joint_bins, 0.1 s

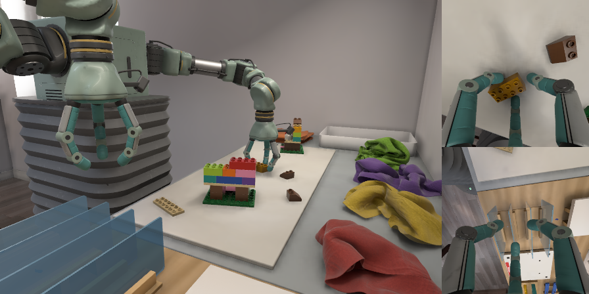R joints 120 62 -118 127 -109 97 -111, 381 -300 191, 0 0 -100, 79 -61 0, 47, tips 0 -32 147, 28 16 147, -27 16 146. L joints 80 49 -97 107 -129 94 6, 467 258 32, 0 1 -100, 91 -43 0, 47, tips 0 31 147, 27 -16 146, -28 -16 147. Torso joints 357. Base. Camera 758 -608 317, -45 86 -24, 89 46 0

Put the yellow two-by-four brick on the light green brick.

128 128 128 128 128 128 128 85 128 128 128 128 128 128 128 128 128 128 128 128 128 128 128 128 59 128 126 128 124 130 128 132 130 128 128 128 128 128
